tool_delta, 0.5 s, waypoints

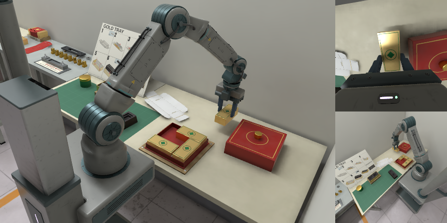R 277 692 1038, 0 100 0, 78 0 -62, 51. Base. Camera 777, 2 56 83, 100 -3 0

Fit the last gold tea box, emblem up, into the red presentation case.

R323393481500500497496 B500500500
